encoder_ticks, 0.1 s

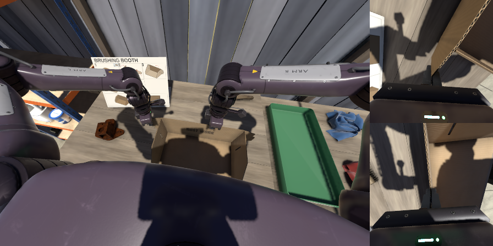R joints 101 23 -111 106 -71 4 82, 423 -61 154, 0 0 -100, -100 -2 0, 2. L joints 99 56 -122 112 -65 -5 78, 411 260 99, 0 0 -100, -91 -41 0, 2. Torso joints 825. Base. Camera 120 14 679, 49 9 -87, 19 -98 0
3193,2307,780,3259,1243,2097,2978,2,3171,2689,663,3327,1304,1993,2935,2,825,0,0,2048

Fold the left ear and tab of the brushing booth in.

3187,2304,775,3256,1248,2092,2975,0,3164,2691,673,3334,1297,1991,3157,0,824,0,0,2048
